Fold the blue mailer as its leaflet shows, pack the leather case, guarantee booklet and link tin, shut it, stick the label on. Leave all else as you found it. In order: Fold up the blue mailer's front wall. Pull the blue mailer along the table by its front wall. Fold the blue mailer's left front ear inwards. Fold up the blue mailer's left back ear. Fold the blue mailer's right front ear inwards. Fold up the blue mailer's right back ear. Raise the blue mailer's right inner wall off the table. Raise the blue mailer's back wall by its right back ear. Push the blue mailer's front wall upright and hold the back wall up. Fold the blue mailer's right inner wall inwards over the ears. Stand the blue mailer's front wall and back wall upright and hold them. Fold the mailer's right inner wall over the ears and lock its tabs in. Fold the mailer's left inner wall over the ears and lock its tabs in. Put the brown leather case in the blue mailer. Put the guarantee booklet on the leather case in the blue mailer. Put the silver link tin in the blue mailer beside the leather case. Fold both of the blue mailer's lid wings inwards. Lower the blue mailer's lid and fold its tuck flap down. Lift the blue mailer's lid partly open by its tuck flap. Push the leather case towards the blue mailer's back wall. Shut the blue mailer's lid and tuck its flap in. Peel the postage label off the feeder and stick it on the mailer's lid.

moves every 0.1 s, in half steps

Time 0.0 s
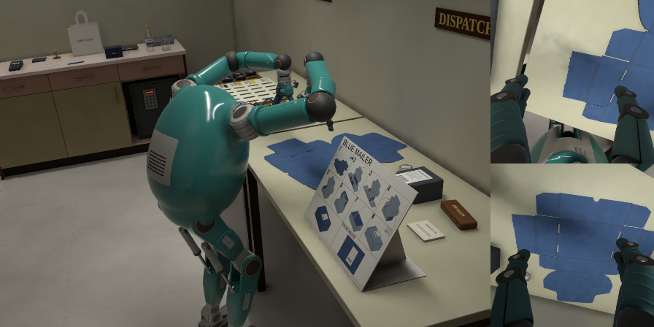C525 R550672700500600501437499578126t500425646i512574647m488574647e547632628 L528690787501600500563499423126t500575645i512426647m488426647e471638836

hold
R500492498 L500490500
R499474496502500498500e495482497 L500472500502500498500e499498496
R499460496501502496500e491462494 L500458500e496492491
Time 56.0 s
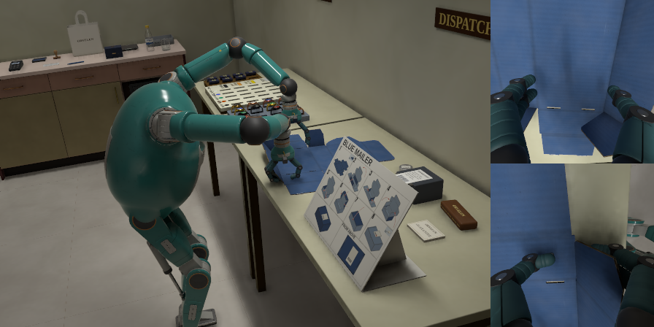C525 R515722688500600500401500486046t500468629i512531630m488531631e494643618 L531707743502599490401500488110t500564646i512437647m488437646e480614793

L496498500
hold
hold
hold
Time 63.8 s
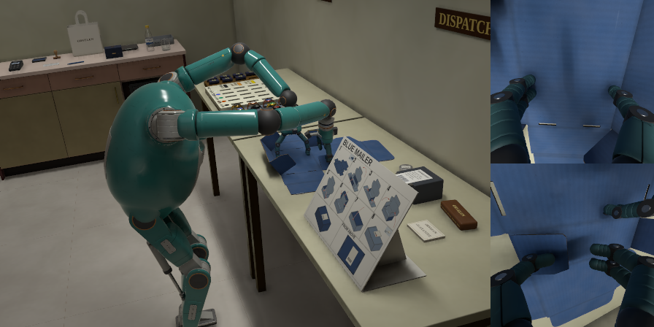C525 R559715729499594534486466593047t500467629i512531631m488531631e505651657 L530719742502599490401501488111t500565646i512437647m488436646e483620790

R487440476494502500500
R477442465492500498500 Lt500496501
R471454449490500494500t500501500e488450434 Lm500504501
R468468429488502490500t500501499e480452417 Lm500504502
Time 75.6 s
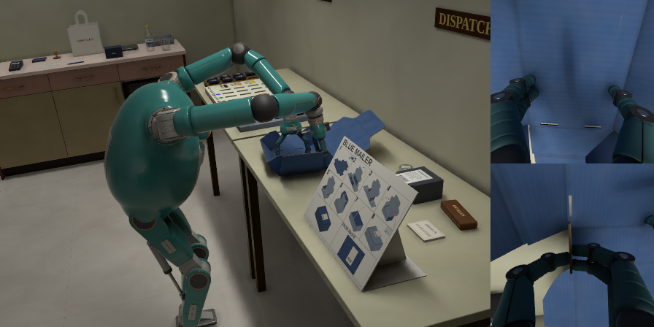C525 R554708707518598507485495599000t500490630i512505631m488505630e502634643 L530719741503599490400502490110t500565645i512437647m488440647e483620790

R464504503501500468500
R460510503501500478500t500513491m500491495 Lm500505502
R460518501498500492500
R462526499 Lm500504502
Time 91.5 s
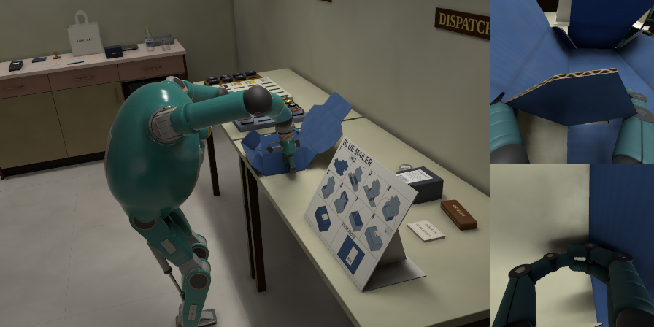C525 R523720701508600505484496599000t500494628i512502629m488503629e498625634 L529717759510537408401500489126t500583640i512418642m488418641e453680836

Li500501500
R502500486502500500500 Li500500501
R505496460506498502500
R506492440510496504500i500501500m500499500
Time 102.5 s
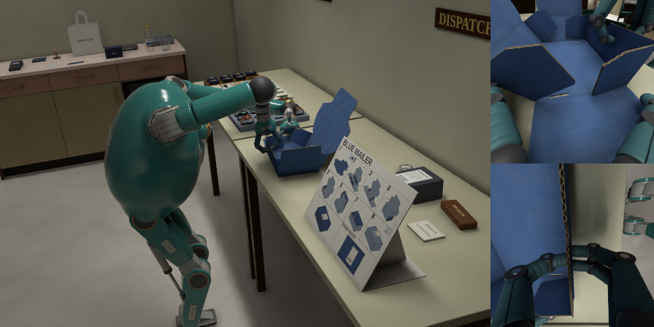C525 R503714739506600501402506484000t500490628i512505629m488505629e502626668 L529718763492537408401505510126t500602626i512394625m488397629e461680828

Li500494489
Li500495489
Li500497491
Li500498492
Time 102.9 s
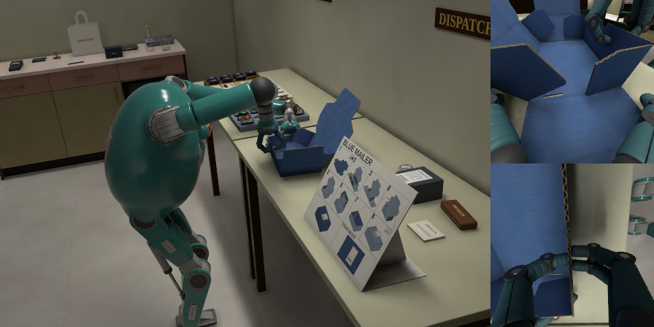C525 R504714739506600501401506484000t500490628i512505629m488505629e502626668 L530718763492537408401505510126t500602626i512389620m488397629e462680828

Li500498493
Ri500489494m500488491 Li500499493
L498498500i500499493
Li500499493
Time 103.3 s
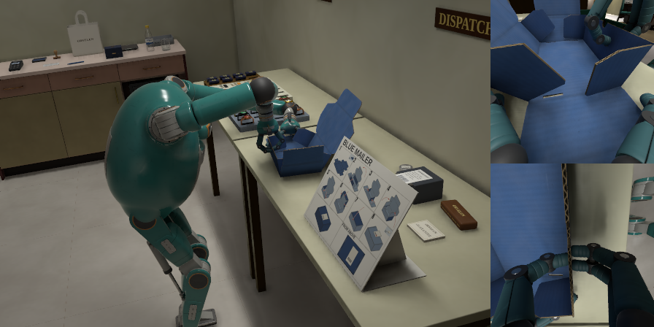C525 R504714739506600501401506484000t500490628i512505629m488505629e502626668 L529718763492537408401505510126t500602626i512388619m488397629e462680828

Li500499494
Li500499494
Li500499494
L498502492i500499494
L497502478i500499494
L493502468500496500500i500500494
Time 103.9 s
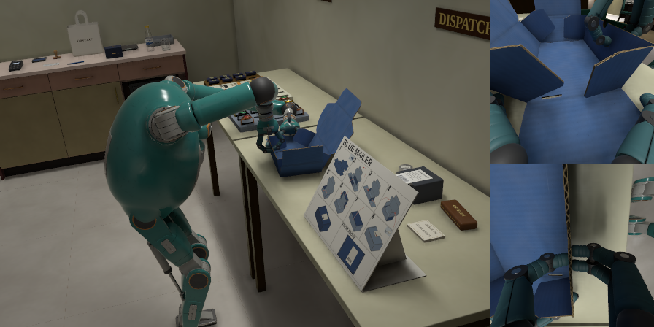C525 R504714739506600501401506484000t500490628i512505629m488504629e502626668 L529718761493537408401505510126t500602626i512387618m488397629e461680828

L487500468500486500500i500500495
L485500474500480500500i500500495
L489498478500480500500i500500495e469496529
L494498482500484500500t500493506i500514511m500508505
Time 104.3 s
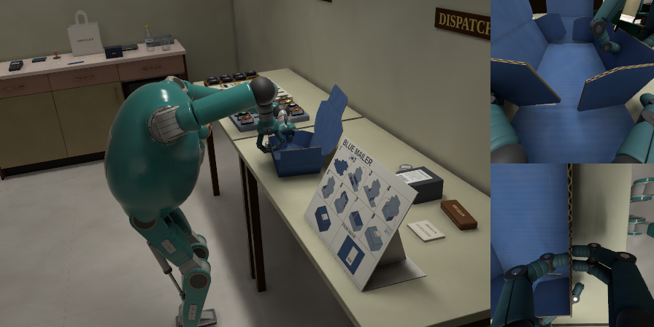C525 R504714738506600500401506485000t500490628i512506629m488504629e502626668 L528718756506537407400505495126t500602626i512387618m488397629e455681834

L496500490500492502500t500488510i500523518m500514508
L496500496500498504500t500488510i500523518m500499499
L496502498500500504500t500495504i500505504m500498498
L496502496500500504500t500497501i500499499m500502501
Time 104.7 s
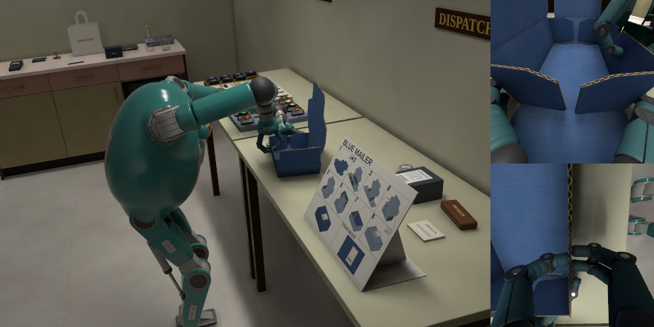C525 R504714738506600500401506485000t500490628i512506629m488504629e502626668 L528717756511537408401504490126t500594633i512401631m488401631e453680836

L498500496500498504500t500497501
L500500500t500495503i500503502m500506504
L498500502500498504500i500502501m500505503
L498500502500498504500i500502501m500505503
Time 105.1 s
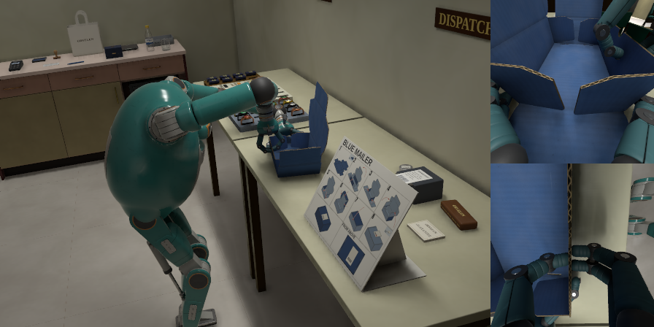C525 R504714738506600500401506485000t500490628i512506629m488504629e502626668 L527717756511537408401502489126t500592634i512399630m488406634e452680836

L498498502500498504500t500495504m500506504
L500498500500498504500t500494504m500506504
Lt500493504m500508504
Lt500492505i500501501m500509505
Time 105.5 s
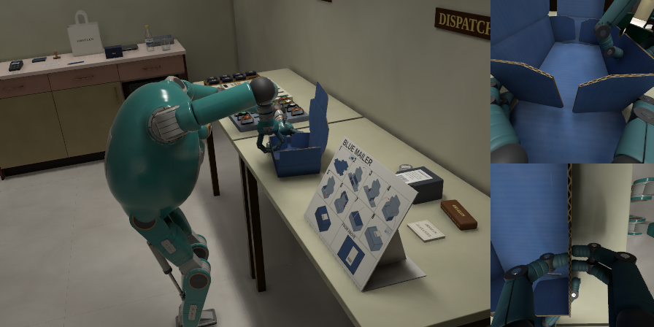C525 R505714738506600500401506485000t500490628i512506629m488504629e502626668 L527717756512538408401501487126t500590635i512400630m488408635e452680836

L500498498t500492505
R498504502 Lt500492505i500502501m500509505
Lt500493504i500504503m500509505
Lt500493504i500513508
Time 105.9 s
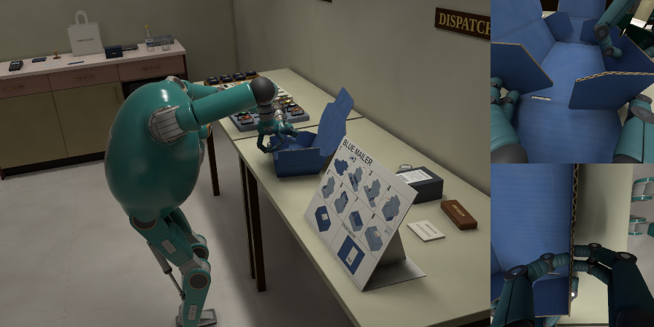C525 R505714738506600500401506485000t500490628i512506629m488504629e502626668 L527717756512538408401500487126t500586638i512401631m488414638e452679837

Rt500515489i500487492m500488491 Lt500492504i500513507m500505502
Lt500491504i500511506m500505502
R498504502500496502500 Lt500488506i500510505m500506503
Li500508504m500506503
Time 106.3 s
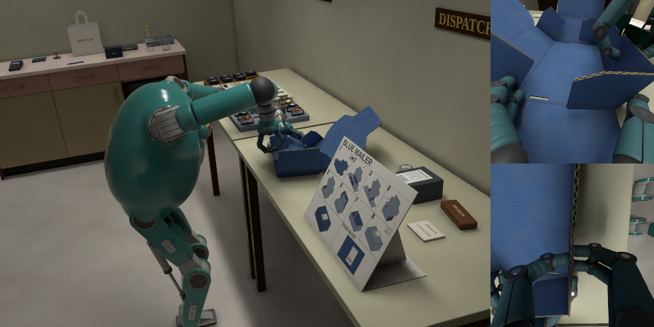C525 R505714738506600500401506485000t500489628i512506629m488504629e502626668 L527717756511538408401500488126t500582640i512414638m488421641e452680837

Lt500488506i500507504m500505503
Lt500482508i500511506m500510505
Lt500487506i500507504m500506504
Lt500492504i500502501m500501501
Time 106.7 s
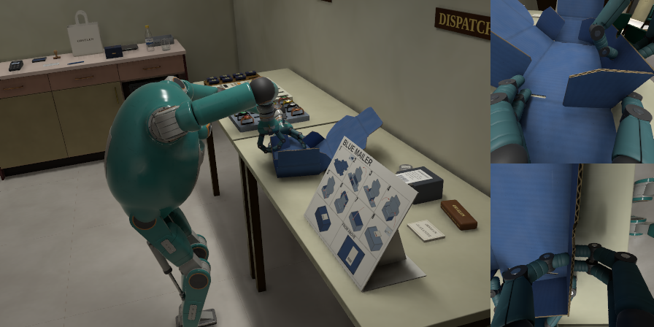C525 R505714738506600500401506485000t500489629i512506630m488504629e502626668 L526717756510538408401500489126t500577644i512424644m488429646e452679837

Lt500497502i500496499m500495499
L508500500t500498501m500495498
L512500512500500500500t500503498i500492496m500491496
L513500524500504500500t500512492i500487492m500484491
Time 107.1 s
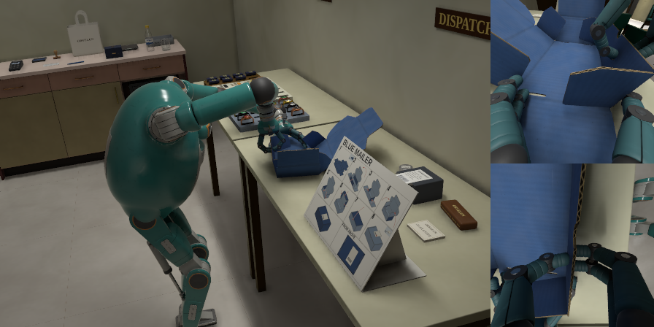C525 R505714738506600501401506485000t500489629i512506630m488504629e502627668 L527717757510538408401500489126t500580642i512420642m488424644e452680836

L513500532500506498500t500516488i500484490m500480488
R494502502 L511500532500508500500t500514489
R490502502500496502500 L511502530500508500500t500508494
R484502504500494502500e498494506 L513500530t500503498
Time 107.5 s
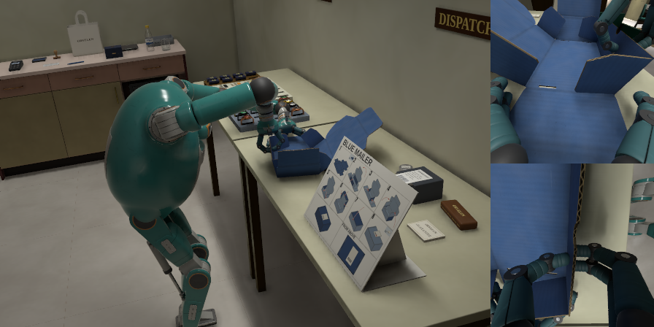C525 R504714739506600500401506484000t500489629i512506630m488504629e502626668 L529717764505537407400500494126t500597630i512405633m488405633e455679834

R482502504500494500500 L515502528
R480502503500494500500 L519502529
R480502503500494502500 L527504527500494500500e510510486
R482502504500494502500 L529504523500490500500
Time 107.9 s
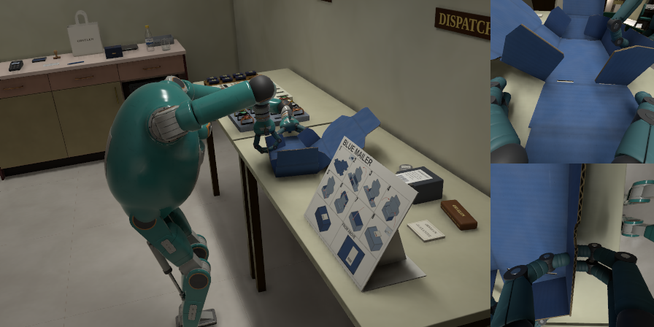C525 R501714739506600500402506481000t500489628i512506630m488504629e501625669 L534717770506537407400500493126t500597630i512404633m488404633e457680832

L518504514
R494502502
hold
R498502500500498502500
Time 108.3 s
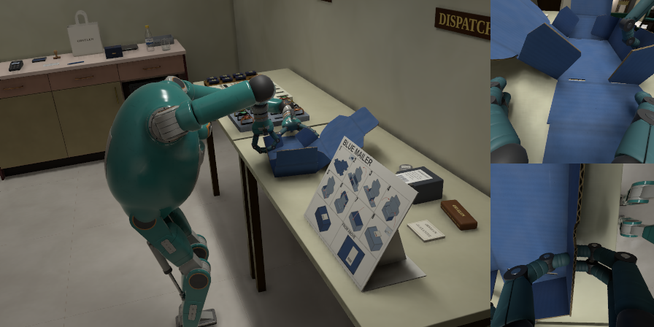C525 R499714739506600501402506479000t500489628i512506629m488504629e501625669 L536718772509537408400500491126t500597630i512404633m488404633e458681831

R498502500500496502500 L504502498500502500500
R498502496500494502500 L520504491500510500500
R498502494500490502500 L535506481500520500500
R498502490500488502500 L527504463500524500500
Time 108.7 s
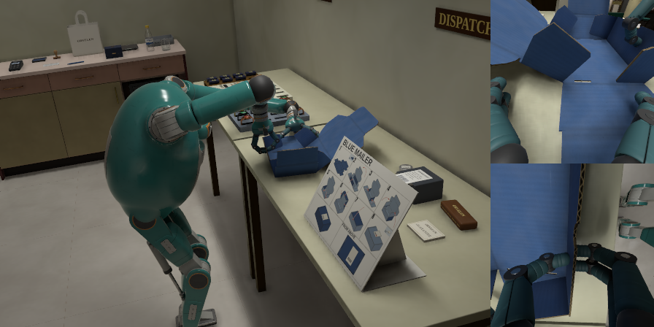C525 R499714738506600501403506476000t500489629i512506630m488504629e501625668 L540719770502537407400500498126t500597630i512404633m488404633e466680822

R496504490500488500500 L507500450502522500500
R498506492500492500500i500486491m500489492 L487500462502514500500
R502510496 L474500481
R504512498 L468502493
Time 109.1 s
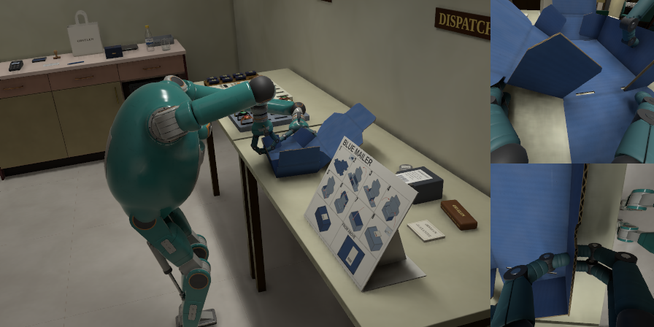C525 R499714737506600502404506471000t500489628i512507630m488504629e502625667 L539719762491538408400500509126t500597630i512404633m488404633e470680817

R504516498 L466500497
L466492495
R502516498498498502500 L468484495
L470480495e475490535
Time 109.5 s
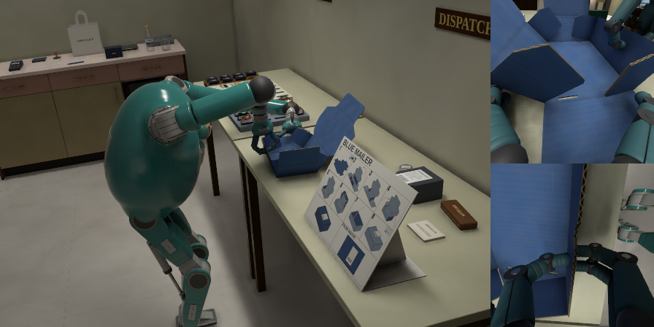C525 R499714737506600502404506471000t500489628i512507629m488504629e502625667 L531717761492538408400500509126t500597630i512403632m488404633e463681826

L470480495
L472482495
L474486495
L484492496
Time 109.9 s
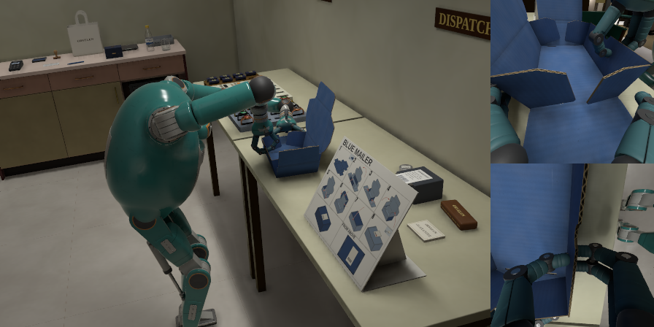C525 R499714737506600501404506471000t500489628i512507629m488504629e502625667 L525713760492538408400500508126t500597630i512403632m488404633e457679832

hold
Li500502501
hold
L500500498t500503497i500498499m500496497
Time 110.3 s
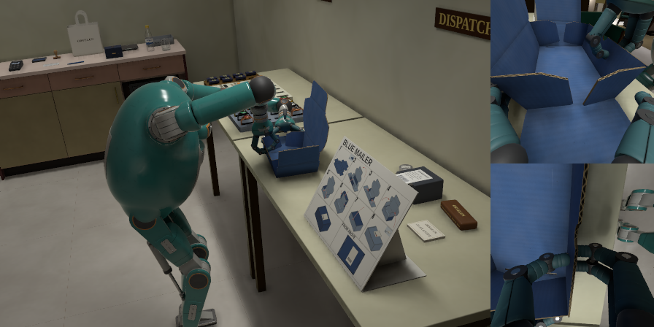C525 R499714737506600501404506471000t500489628i512507629m488504629e502625667 L524713760492538408400500508126t500597630i512403632m488404633e457680833

R506514498 L494500496500500500500t500505495i500494496m500494496
R510514500 L490500492500498500500t500504496i500494496
R512514500 L486502490500496500500i500496497
R512514500 L486502490500496500500
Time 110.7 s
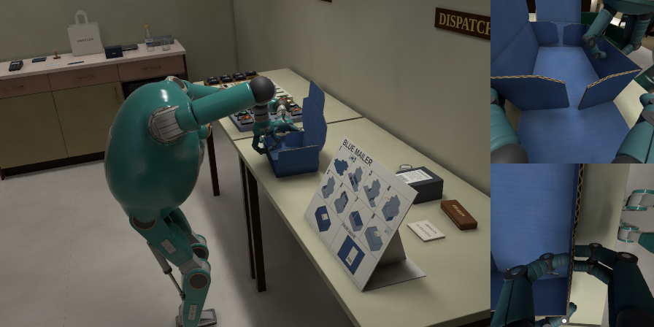C525 R500714737506600501404506471000t500489628i512507629m488504628e502626667 L522713759495537407400500506126t500602626i512396627m488399629e454680835

R510514500 L492502488500492500500
L498502486500488500500
L500502484500486500500i500501501
L500500484500486500500
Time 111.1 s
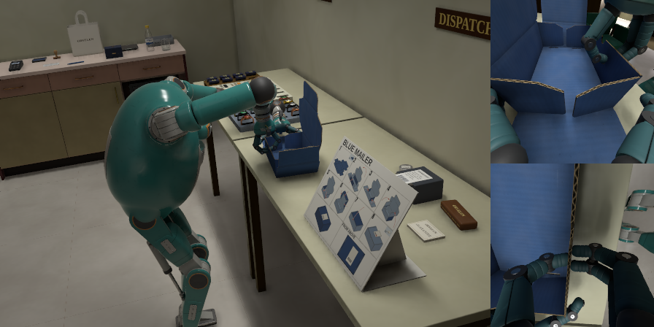C525 R501714738505600501404505471000t500489628i512507629m488504628e502626667 L521713757503537407400499496126t500602626i512395626m488398629e450680837

L500502484500488498500i500502502
L502502484502488498500i500503503
L502502488500492500500i500504504
Li500505505
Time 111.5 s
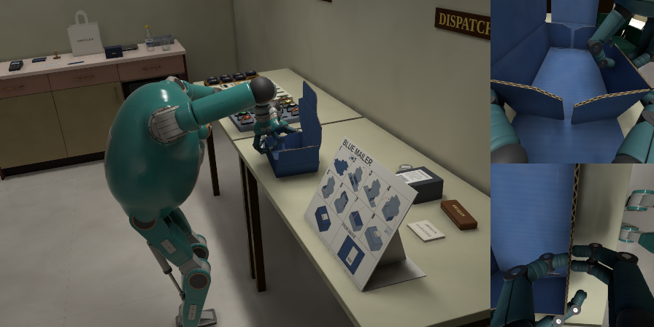C525 R501714738505600501404505471000t500489628i512507629m488504628e502626667 L521713754512537408401500487126t500602626i512394625m488398629e447680839

Li500507506
L500500496
Lt500497503i500507505m500504502
Lt500488510i500503502m500513508
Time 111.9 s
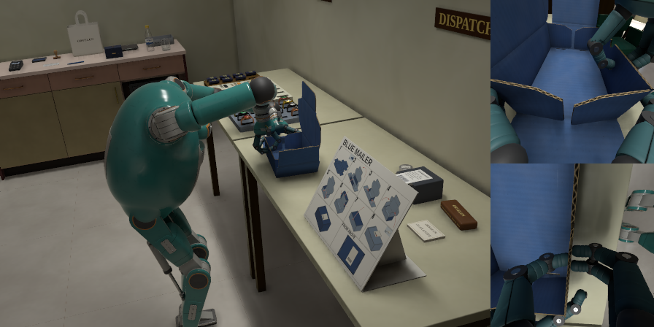C525 R501714738505600501404505471000t500489628i512507629m488504628e502626667 L521713754513537408401500486126t500601626i512397628m488400630e447680840

L502502494t500488510i500501501m500513508
Lt500488510m500498499
L502502494502502500500t500497502i500503502m500502501
Lt500499500i500507505m500506504
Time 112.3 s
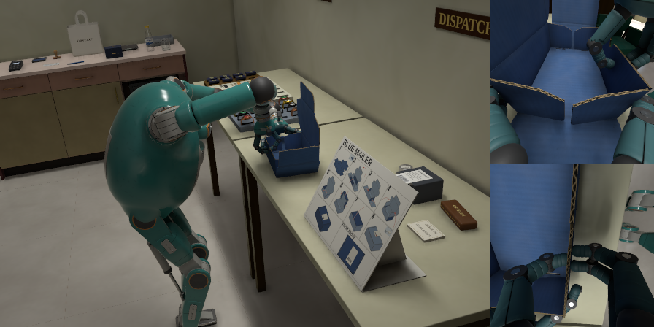C525 R501714738505600501404505471000t500489628i512507629m488504628e502626667 L521713754513537408401500486126t500592635i512397628m488402632e447680840

L506502492m500508505
Li500503503m500506504
Li500501502m500504503
hold
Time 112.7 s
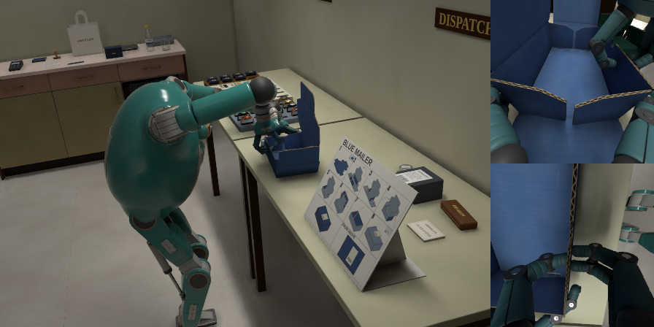C525 R501714738505600501404505471000t500489628i512507629m488504628e502626667 L522713754513538408401500486126t500593633i512398629m488405633e447680839

Li500505503
hold
hold
R502508500 Lt500497502i500502502
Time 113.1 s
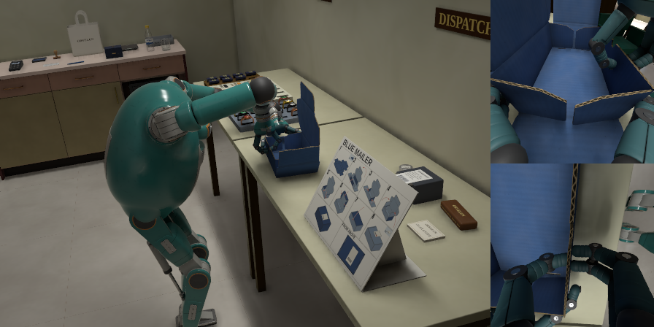C525 R501714738505600501404505471000t500489628i512507629m488504628e502626667 L522713754513538408401500485126t500593633i512401631m488405633e447680839

R500502500t500512492i500489495m500491495 Li500500501
R500500500t500504497i500496498m500497498
Rt500499500i500501500m500501500 L500500494
Rt500498500i500502500m500502500 Li500504503
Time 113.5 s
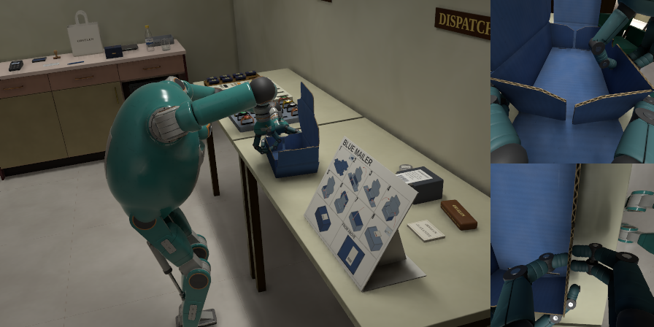C525 R501714737505600501404505471000t500489628i512508629m488504628e502626667 L522713754513538408401500486126t500593633i512399630m488405633e448680839

Rt500496500i500503500m500504500
Rt500495500i500504500m500504500 Lm500503501
Rt500488500i500514500m500515501 Li500501501m500502501
Rt500491501i500513501m500515502
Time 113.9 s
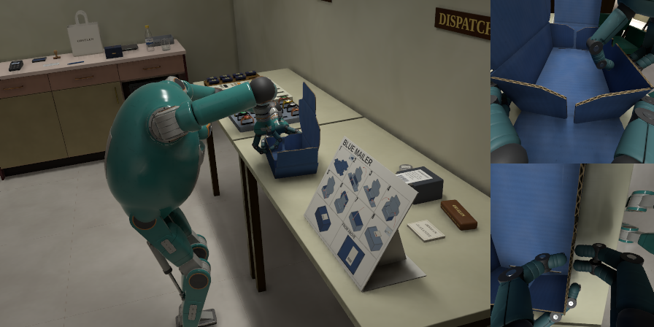C525 R501714738505600501405505470013t500482628i512514629m488511629e502626667 L522713753512538408401500487126t500592634i512401631m488407634e448680839

Ri500509501
Li500502502
hold
hold
Rm500501500
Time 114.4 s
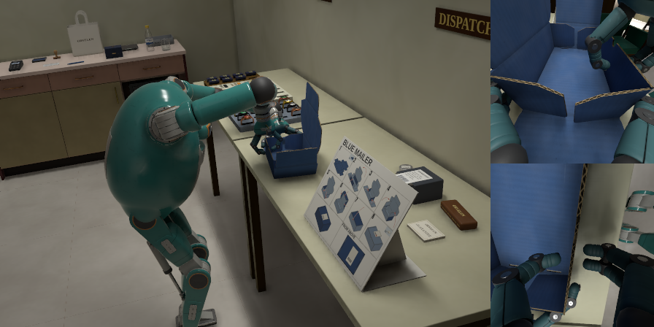C525 R501714738505600501405505470029t500476629i512522630m488522630e502626667 L522713753512538408401500487126t500592634i512399630m488406634e448680839

hold
R500494500t500496500i500504500m500504500
R500458500500506502500t500492500i500509500m500509500e492472494
R500418498500512502500t500492501m500508500e486450486
R504404488502522502500i500505500e485448470
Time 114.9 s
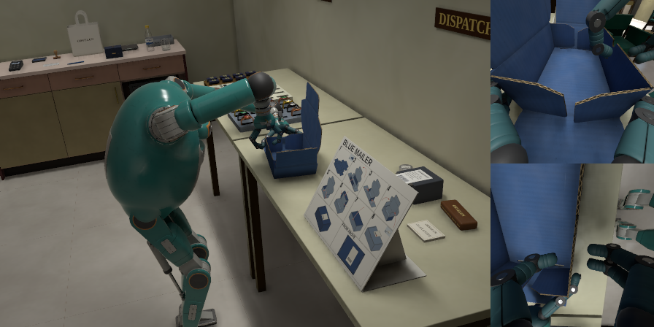C525 R501705737505600501403505474043t500470629i512529630m488529631e500620665 L522713754512538408401500487126t500592634i512400630m488406634e448680839

R511418468502532504500t500498500e485456456
R523436443504544502500e484460434
R532458419506554502500e484474416 Lt500497502
R536466409506560504500e480480407
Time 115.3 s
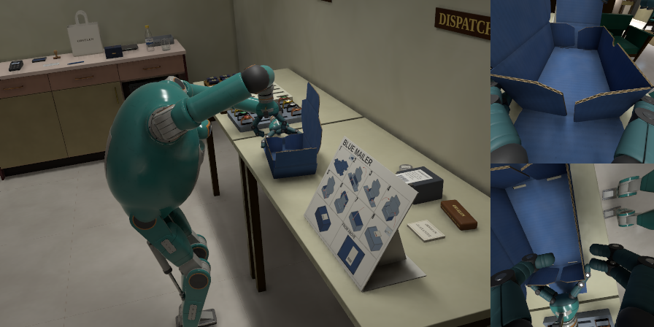C525 R506691726504600502400503506047t500467629i512531630m488531631e497612651 L522713754512538408401500487126t500592634i512399630m488406634e448680839

R538464409506560502500
R536470407506560502500 Lt500496503i500503502m500503502
R536474405506558504500 Li500504502
R536480405506554504500e466500421 Lt500495503i500504503m500504503
